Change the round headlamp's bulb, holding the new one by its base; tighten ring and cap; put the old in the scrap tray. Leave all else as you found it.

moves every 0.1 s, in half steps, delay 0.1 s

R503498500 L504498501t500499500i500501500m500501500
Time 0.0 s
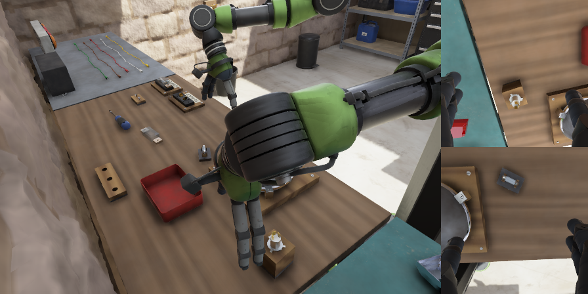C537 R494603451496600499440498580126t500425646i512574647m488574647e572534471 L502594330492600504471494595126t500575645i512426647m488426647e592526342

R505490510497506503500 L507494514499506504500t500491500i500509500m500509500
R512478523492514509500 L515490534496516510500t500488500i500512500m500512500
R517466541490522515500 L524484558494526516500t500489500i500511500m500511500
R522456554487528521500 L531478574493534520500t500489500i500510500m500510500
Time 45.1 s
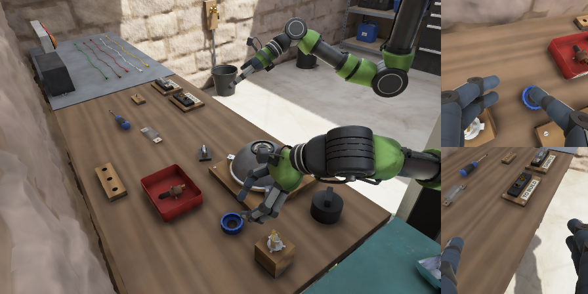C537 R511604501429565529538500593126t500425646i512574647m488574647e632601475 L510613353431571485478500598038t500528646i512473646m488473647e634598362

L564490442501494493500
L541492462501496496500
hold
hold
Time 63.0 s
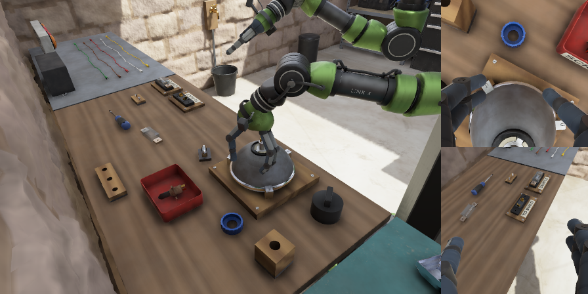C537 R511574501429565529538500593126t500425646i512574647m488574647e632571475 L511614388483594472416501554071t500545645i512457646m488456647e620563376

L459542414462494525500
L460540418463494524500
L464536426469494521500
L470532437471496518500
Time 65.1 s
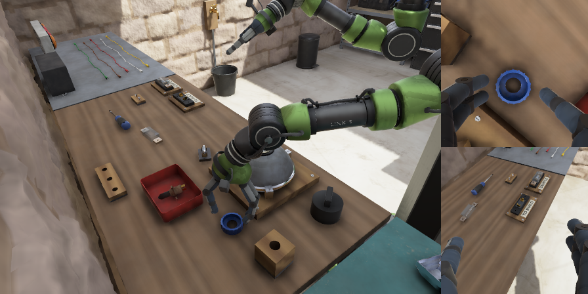C537 R511574501429565529538500593126t500425646i512574647m488574647e632571475 L500631366494598481405500530064t500541645i512460646m488460647e604555369

L501528496533486492500
L501534498521492494500
L503534500
L503524500
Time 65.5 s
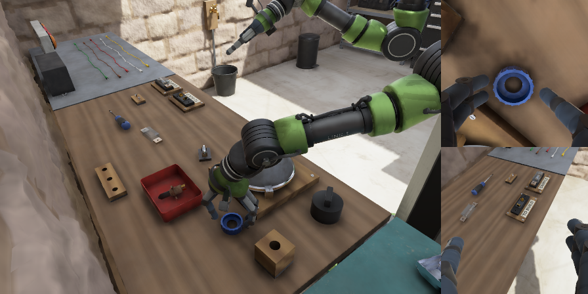C537 R511574501429565529538500593126t500425646i512574647m488574647e632571475 L499636366500600499403501523064t500541645i512460646m488460647e598551365

L504510498502500501500
hold
hold
L503498500
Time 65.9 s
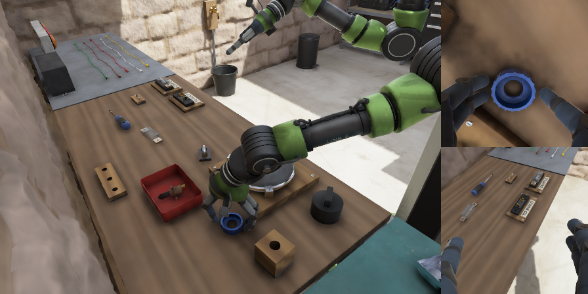C537 R511574501429565529538500593126t500425646i512574647m488574647e632571475 L500639366500600500403500523064t500541645i512460646m488460647e596549365

hold
hold
L502498501t500495500i500505500m500505500
L502498501
Lt500495500i500505500m500505500
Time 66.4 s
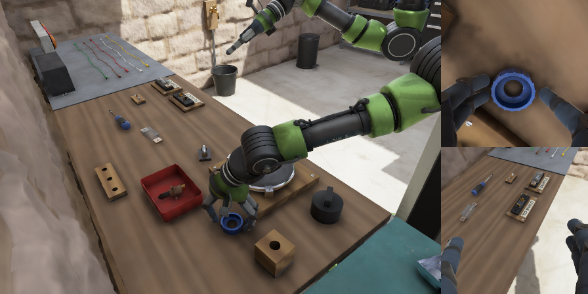C537 R511574501429565529538500593126t500425646i512574647m488574647e632571475 L499639366500600500403500523060t500539645i512462646m488461647e596549365

Lt500495500i500505500m500505500
Lt500495500i500505500m500505500
Lt500495500i500505500m500505500
Lt500499500i500500501m500501500
L503494500t500493499i500505499m500505499
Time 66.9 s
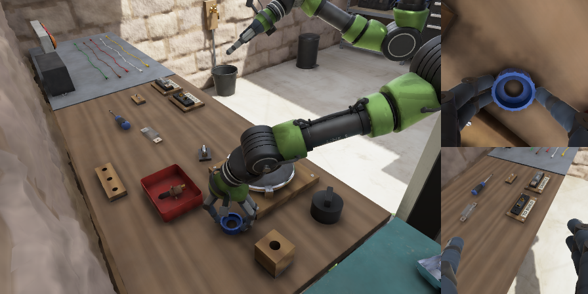C537 R511574501429565529538500593126t500425646i512574647m488574647e632571475 L499639366500600500403500523050t500534646i512467647m488467647e596549365

L503474500t500487497i500510498m500510498
L506448505t500482495i500515497m500514497
L513422522500504500500i500514497m500514497
L524408542500508500500t500483496i500515497m500515497
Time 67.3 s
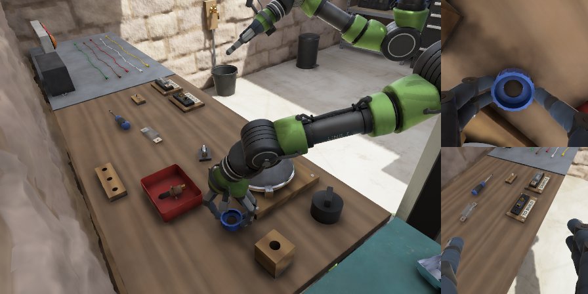C537 R511574501429565529538500593126t500425646i512574647m488574647e632571475 L499634367500600500403500523047t500532645i512467646m488467647e598551365

L536408566500512500500
L545414582500514500500
L550420591500516500500
L550422594500518500500
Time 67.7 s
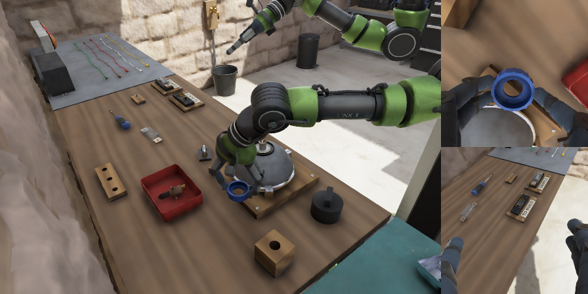C537 R511574501429565529538500593126t500425646i512574647m488574647e632571475 L505619378500600500405500530047t500532645i512467646m488467647e608557368

L552424596501518498500
L552428596501518498500
L553438594501518498500
L552450593501518498500
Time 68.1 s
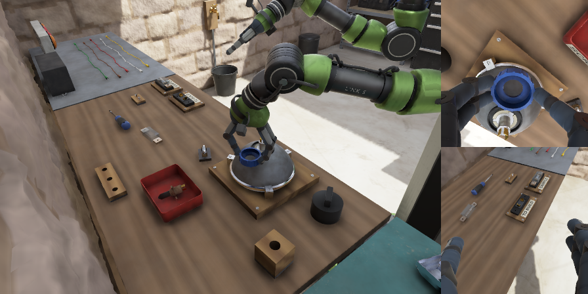C537 R511574501429565529538500593126t500425646i512574647m488574647e632571475 L514606394500600500408500540047t500532645i512467646m488467647e615561373

L547464583501516498500
L540478572501512498500
L526488546500508500500
L514494523
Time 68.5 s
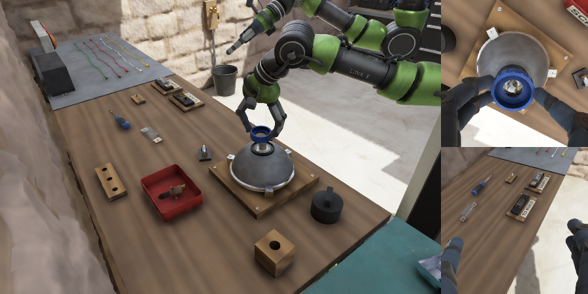C537 R511574501429565529538500593126t500425646i512574647m488574647e632571475 L521600408500600500412500548047t500532645i512467646m488467647e618562377

hold
hold
hold
L503510497498500499500
L503522497
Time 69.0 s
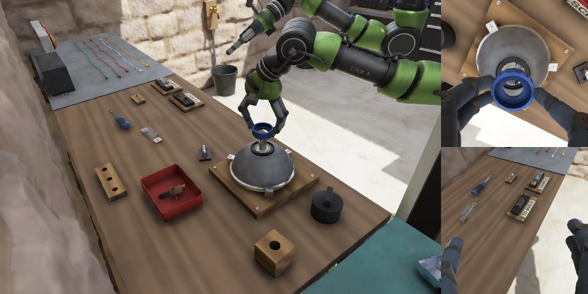C537 R511574501429565529538500593126t500425646i512574647m488574647e632571475 L522600410500600500413500549047t500532645i512467646m488467647e619562378

L504532498
L504536498498500499500
L503536500
L501532498
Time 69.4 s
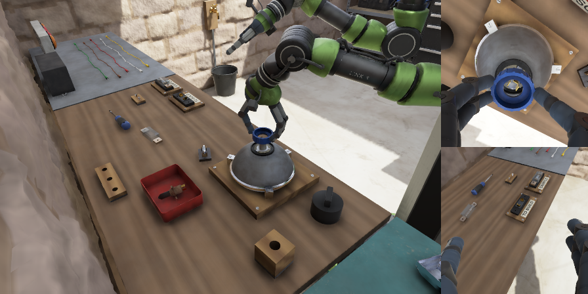C537 R511574501429565529538500593126t500425646i512574647m488574647e632571475 L522605410501600499413501549047t500532645i512467646m488467647e619562378

L501526498
L503518497
hold
L504504498
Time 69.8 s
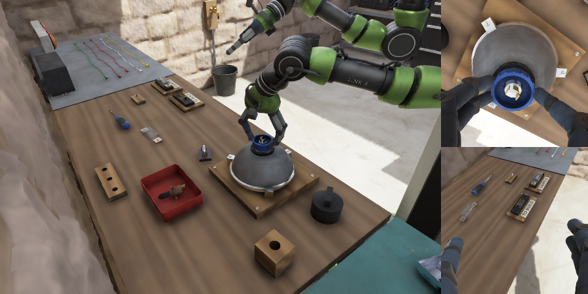C537 R511574501429565529538500593126t500425646i512574647m488574647e632571475 L522610410501600498413502549047t500532645i512467646m488467647e620563378

L503500500500502500500
hold
hold
hold
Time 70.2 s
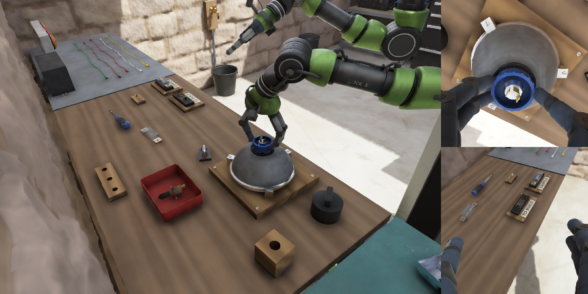C537 R511574501429565529538500593126t500425646i512574647m488574647e632571475 L522611410501600498413502549047t500532645i512467646m488467647e620563378

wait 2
L501500498
L501502498
L503506497
L503508497
L504510498
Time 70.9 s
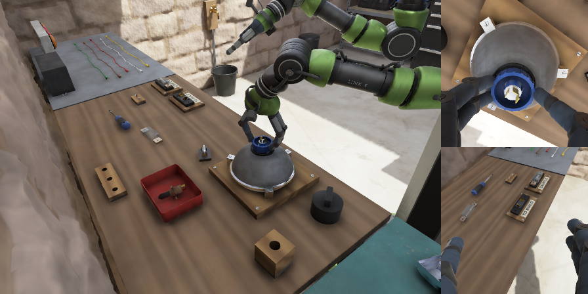C537 R511574501429565529538500593126t500425646i512574647m488574647e632571475 L522611410501600498413502549047t500532645i512467646m488467647e620563378

L503510500
hold
L503498500
hold
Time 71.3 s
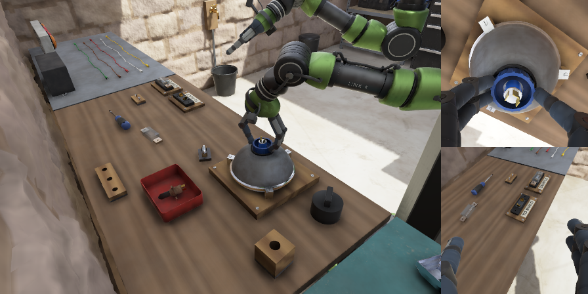C537 R511574501429565529538500593126t500425646i512574647m488574647e632571475 L522612410501600498413502549047t500532645i512467646m488467647e620563378

hold
hold
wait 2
L501498498500504500500
L503500500500532500500t500474492i500522494m500522494
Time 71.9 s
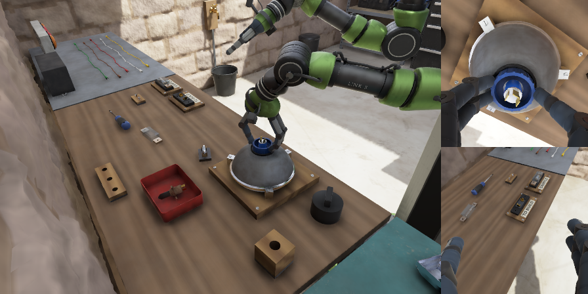C537 R511574501429565529538500593126t500425646i512574647m488574647e632571475 L522612410501600498413502549047t500532645i512467646m488467647e620563378

L503500500500562500500t500467487i500528491m500528491
L503500500500586500500i500529491m500529491
L503500500500596500500t500466487
L506500500502598501500t500467487i500529491m500529491
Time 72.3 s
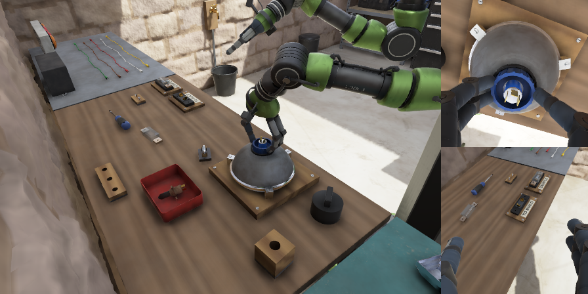C537 R511574501429565529538500593126t500425646i512574647m488574647e632571475 L522613410501600498430502572046t500531644i512468646m488468646e618562377

L506500500502600501500
L504500498500598500500
L504500498500598500500
L504500498500598500500
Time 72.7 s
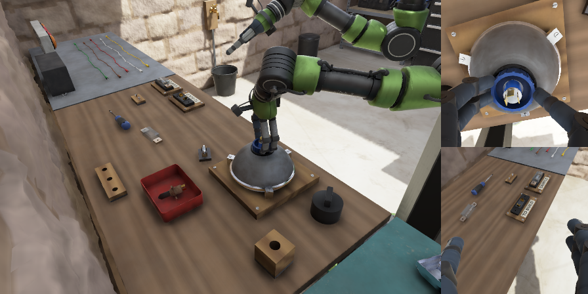C537 R511574501429565529538500593126t500425646i512574647m488574647e632571475 L523613410499600498481502598046t500531644i512468646m488468646e611559376

L504500498500594500500
L504500498501576498500
L504500498501556498500
L504500498500540500500
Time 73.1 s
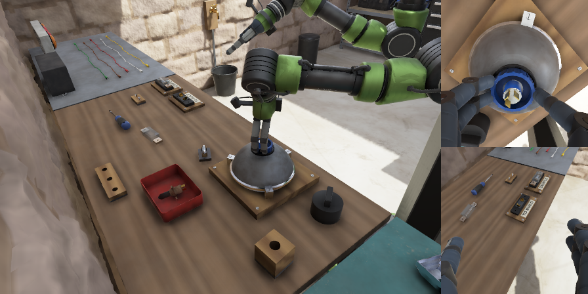C537 R511574501429565529538500593126t500425646i512574647m488574647e632571475 L523613410498600498535502594046t500531644i512468646m488468646e603553378

L504500498500534500500
L504500498500532500500
L504500498500532500500
L504500498500534500500
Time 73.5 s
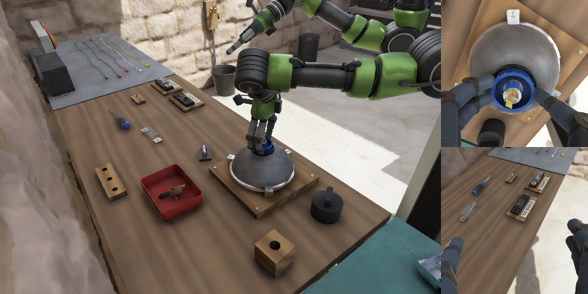C537 R511574501429565529538500593126t500425646i512574647m488574647e632571475 L523613410498600499554502584046t500531644i512468646m488468646e599551379

L501498498500500500500
hold
L500498500
hold
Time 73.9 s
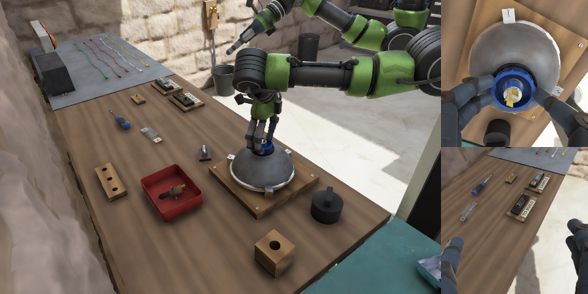C537 R511574501429565529538500593126t500425646i512574647m488574647e632571475 L523613410498600499558502582045t500531644i512468646m488469646e599550379

hold
Lt500470489i500527492m500525493
Lt500486497i500513498m500512498
Lt500501500i500500501m500499500
Lt500502500i500498500m500498500
Lt500503500i500497500m500497500
L503496500t500503500i500497500m500497500
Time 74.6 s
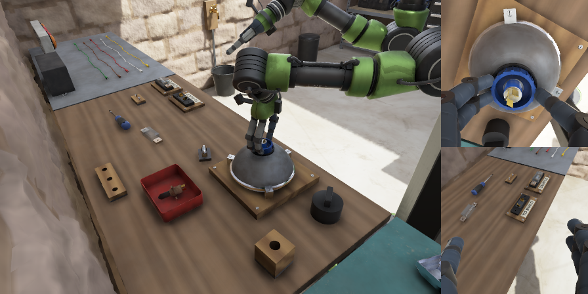C537 R511574501429565529538500593126t500425646i512574647m488574647e632571475 L523613410498600499558502582050t500534645i512465647m488466647e599550379

L507474495502498501500t500510500i500491500m500490500
L515452489503494505500t500518501i500484500m500482500
L532454472509488514500t500519501i500482500m500481500
L552472455516480522500m500487500
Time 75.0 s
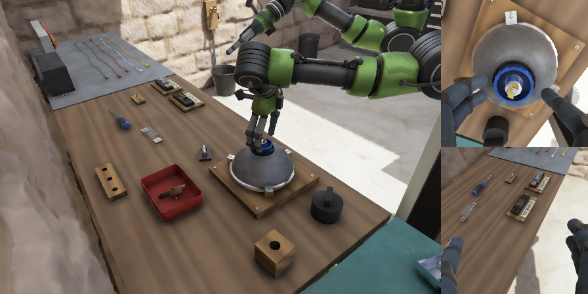C537 R511574501429565529538500593126t500425646i512574647m488574647e632571475 L524608409496600500556502583075t500546645i512454647m488454647e600551378

L568496443518474529500
L574510440518472531500
L574516440516472533500
L574518440516472533500
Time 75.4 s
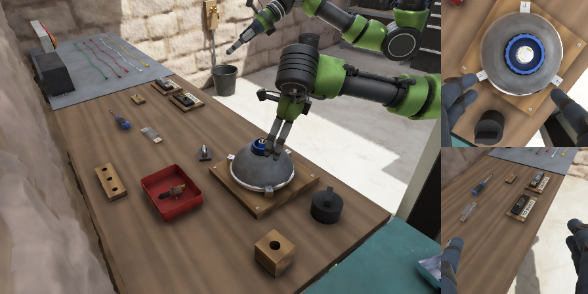C537 R511574501429565529538500593126t500425646i512574647m488574647e632571475 L534607400480598508543501590093t500555646i512445647m488445647e620563372

L572520441514474533500
L574520442512474535500
L573520444509472535500
L573518444509472535500
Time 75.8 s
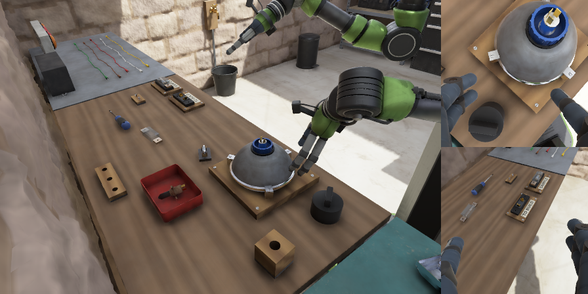C537 R511574501429565529538500593126t500425646i512574647m488574647e632571475 L546610391459591512529501596093t500555646i512445647m488445647e646570367

L571518443508472536500
L571518443505472536500
L569520446504474535500
L566518449502476534500
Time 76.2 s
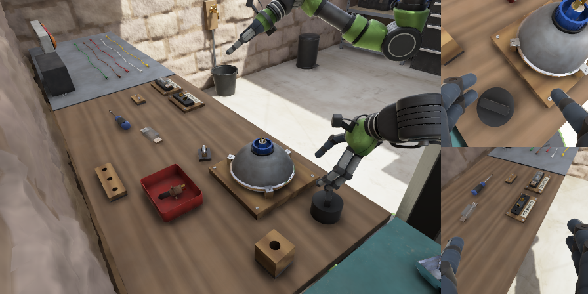C537 R511574501429565529538500593126t500425646i512574647m488574647e632571475 L557613381440579507512500599093t500555646i512445647m488445647e671570369

L558516455502478528500
L548514463500480524500
L531508477500488516500
L516506488
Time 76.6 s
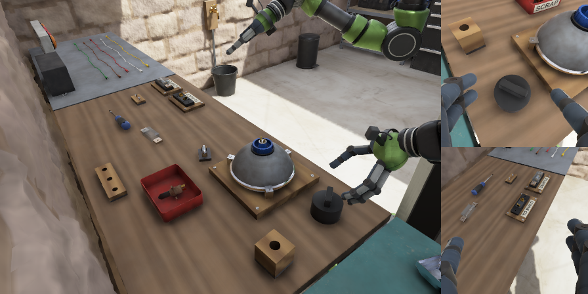C537 R511574501429565529538500593126t500425646i512574647m488574647e632571475 L566616373427569500500500600093t500555646i512445647m488445647e689565374

L505500497500498503500
L501500498
hold
hold
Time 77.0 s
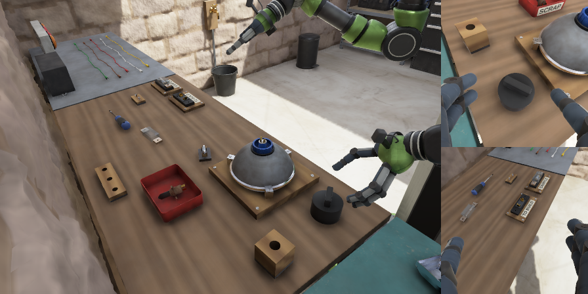C537 R511574501429565529538500593126t500425646i512574647m488574647e632571475 L567616372426567499498500600093t500555646i512445647m488445647e691564376

hold
hold
L500500503
hold
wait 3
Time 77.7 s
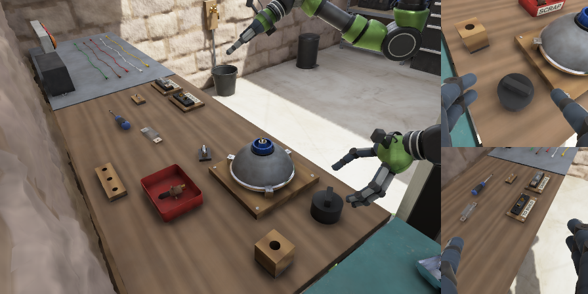C537 R511574501429565529538500593126t500425646i512574647m488574647e632571475 L567616373426567499498500600093t500555646i512445647m488445647e691564375

L493514502500512500500t500496500i500504500m500504500
L483528501500524500500
L475540502500534500500t500496500i500504500
L472544502500538500500t500497500m500502500
L475550502500534500500t500487500i500510500m500510500
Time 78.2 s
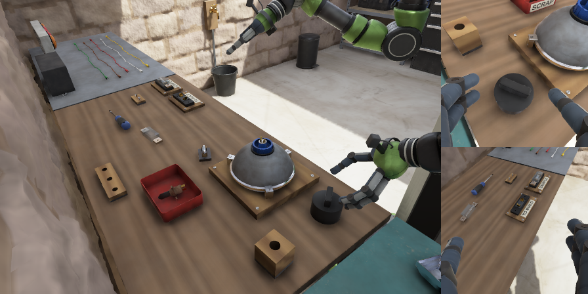C537 R511574501429565529538500593126t500425646i512574647m488574647e632571475 L564620373426567507509500600086t500552646i512448647m488448647e685566375

L480556501500528500500t500497500i500502500m500502500
L490556502500518500500t500502500
L497550500
L503542500
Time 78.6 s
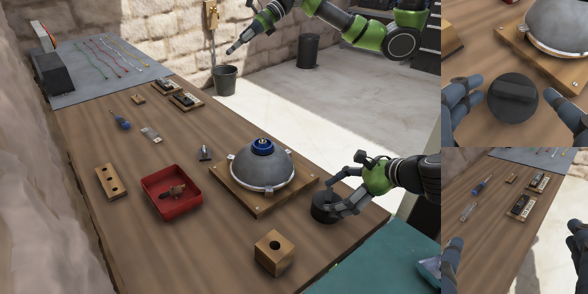C537 R511574501429565529538500593126t500425646i512574647m488574647e632571475 L560629374428567520526500596077t500547646i512452647m488452647e674569373

L503534500
L503522500
hold
hold
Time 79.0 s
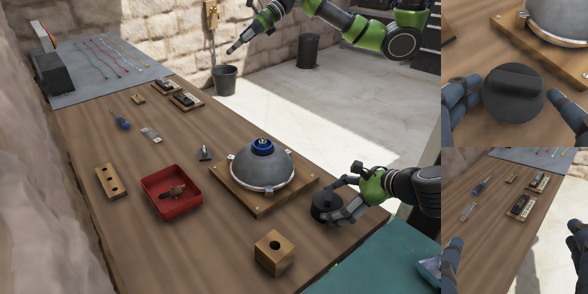C537 R511574501429565529538500593126t500425646i512574647m488574647e632571475 L561636374428567521527500596082t500550646i512451647m488451647e672569373

hold
Lt500497500i500504500m500503500
Lt500496500m500504500
L503498500i500504500m500504500
Lt500496500i500505500m500504500
Lt500496500i500505500m500504500
Lt500496500i500505500m500505500
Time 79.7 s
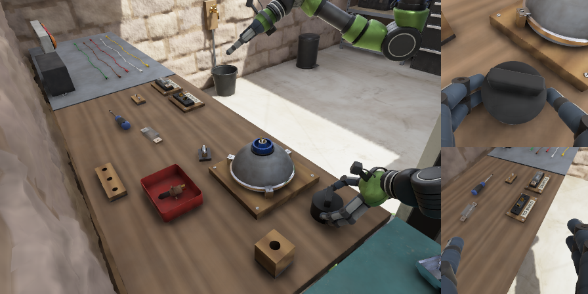C537 R511574501429565529538500593126t500425646i512574647m488574647e632571475 L560636374429567520527500596072t500545646i512457647m488456647e672569372

Lt500496500i500505500m500505500
Lt500500499i500500499m500505500
Lt500496500i500502500m500502500
L503496500t500489499i500507499m500507499
L502474501t500481498i500513499m500511499
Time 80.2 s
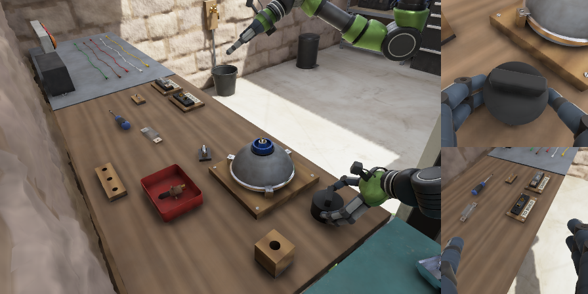C537 R511574501429565529538500593126t500425646i512574647m488574647e632571475 L561636374429567520527500596068t500544645i512459647m488459647e672569373

L499450504500498500500t500481497i500514498m500514498
L487426515499488502500t500481497i500516498m500516498
L476418527499476502500
L463422542499466502500
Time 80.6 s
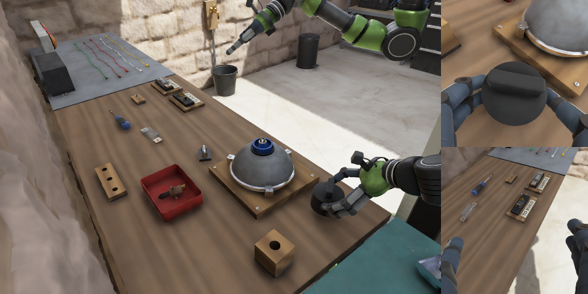C537 R511574501429565529538500593126t500425646i512574647m488574647e632571475 L559628375428567517524500597065t500542645i512459646m488459647e674569373

L457432550500460500500
L451440553502458501500
L450444555502456501500
L449444556502456501500
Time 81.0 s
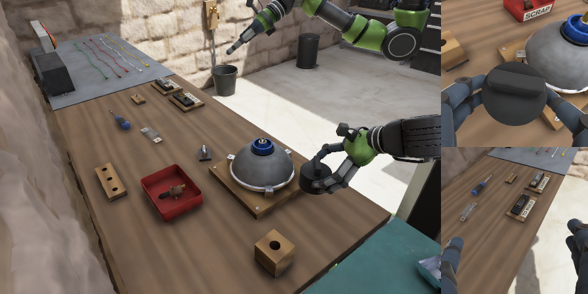C537 R511574501429565529538500593126t500425646i512574647m488574647e632571475 L552617383426567500501501600065t500542645i512459646m488459647e678568369

L449444556502456501500
L450444557502456501500
L450444557502456501500
L450446557502456501500
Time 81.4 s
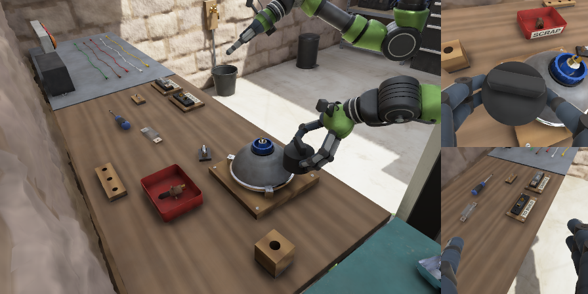C537 R511574501429565529538500593126t500425646i512574647m488574647e632571475 L542608392429567481475501597065t500542645i512459646m488459647e672570364

L449452556500454503500
L449460556500454503500
L448468553502454501500
L451478550502456501500
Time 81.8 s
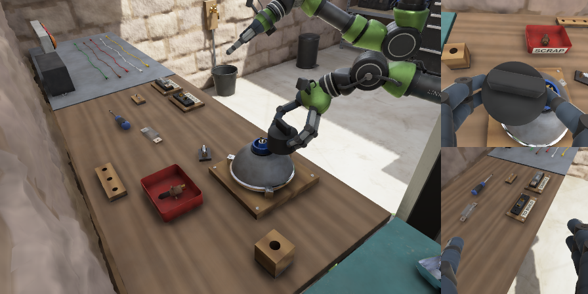C537 R511574501429565529538500593126t500425646i512574647m488574647e632571475 L533600401436567463450501587065t500542645i512459646m488459647e657571367

L454484547502460501500
L462490541500464500500
L468494533500470500500
L482496521
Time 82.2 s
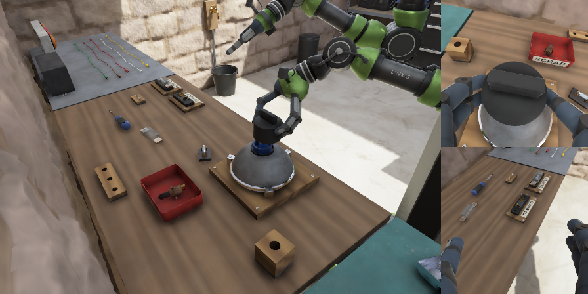C537 R511574501429565529538500593126t500425646i512574647m488574647e632571475 L526598409446567449432500573065t500542645i512459646m488459647e642569377

hold
L499498502502498501500
hold
hold
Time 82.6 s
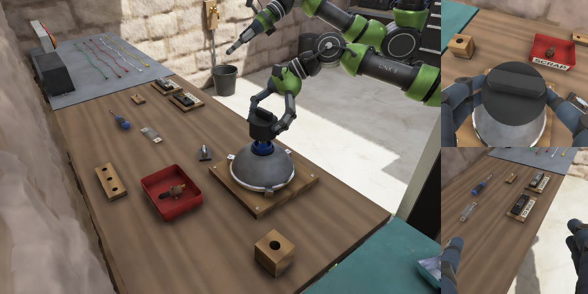C537 R511574501429565529538500593126t500425646i512574647m488574647e632571475 L524597411449567446427500569065t500542645i512459646m488459647e637568381

hold
hold
L503510497501500498500
L503520497503500497500
L504532495
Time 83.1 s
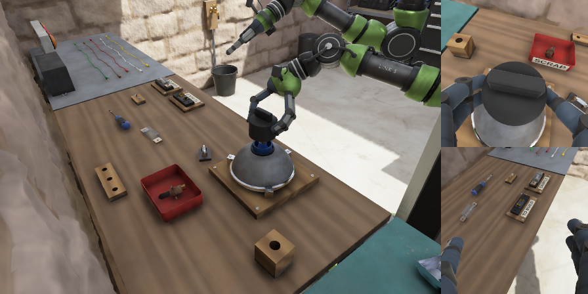C537 R511574501429565529538500593126t500425646i512574647m488574647e632571475 L523598411449567446427500569065t500542645i512459646m488459647e637568381

L503536497503500497500
L504536498
L503530500
L504524498
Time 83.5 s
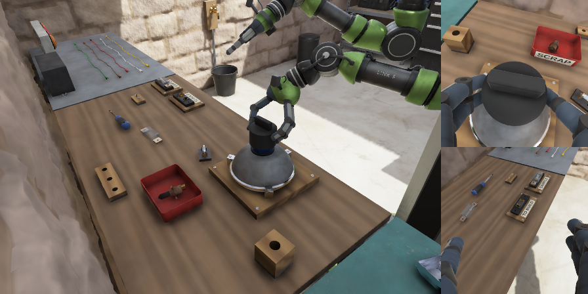C537 R511574501429565529538500593126t500425646i512574647m488574647e632571475 L524604410450569447427500569065t500542645i512459646m488459647e637568380

L503518500
hold
hold
hold
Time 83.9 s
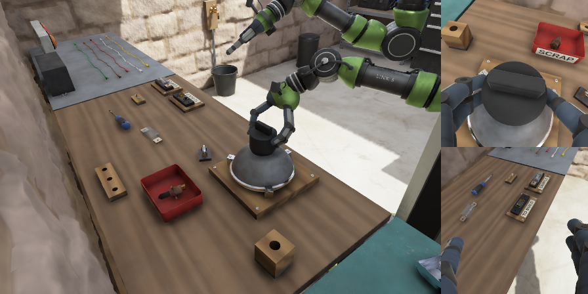C537 R511574501429565529538500593126t500425646i512574647m488574647e632571475 L524608411450569447427500569065t500542645i512459646m488459647e637568380

hold
hold
L503498497
L504498495
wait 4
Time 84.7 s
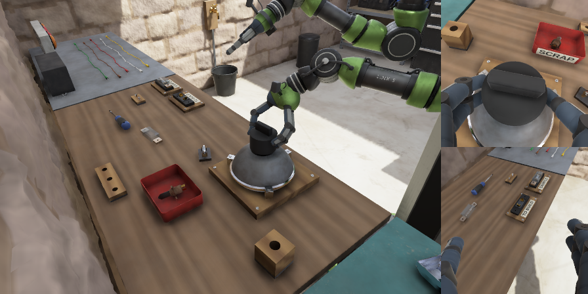C537 R511574501429565529538500593126t500425646i512574647m488574647e632571475 L524608410450569447427500569065t500542645i512459646m488459647e637568380

hold
L500500500
L499502502
L500506500
L503508500
L503510500
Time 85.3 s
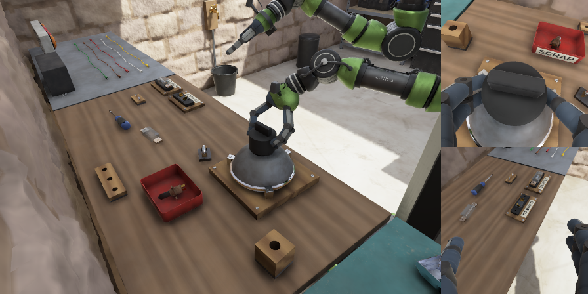C537 R511574501429565529538500593126t500425646i512574647m488574647e632571475 L523608410450569447427500569065t500542645i512459646m488459647e636568380

L503508500
hold
L503498500
hold
hold
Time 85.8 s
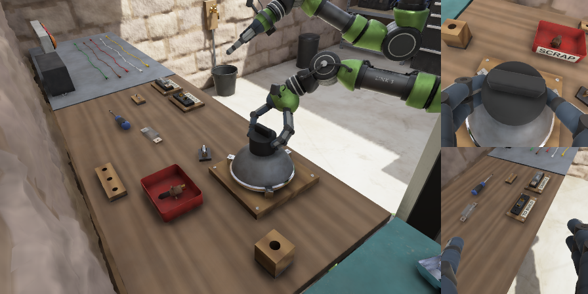C537 R511574501429565529538500593126t500425646i512574647m488574647e632571475 L523609410450569447427500569065t500541645i512459646m488459647e636568381

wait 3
L504498498500516500500t500478496i500519497m500519496
L505500497500532500500t500467491i500528494m500528493
L507500495500544500500t500464490i500531494m500531493
L507500495500548500500t500464489i500531493m500531493
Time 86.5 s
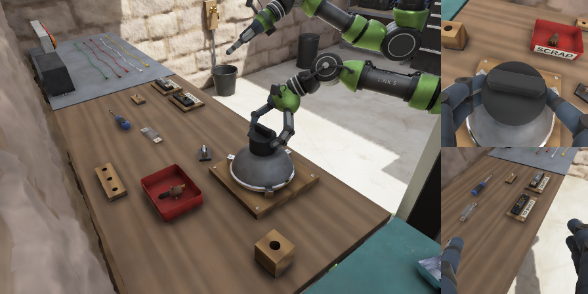C537 R511574501429565529538500593126t500425646i512574647m488574647e632571475 L523609410447569451433501574065t500541645i512459646m488459646e638568379

L507500495500550500500t500464489
L507500495500550500500
L505500494500550500500
L505500494500550500500
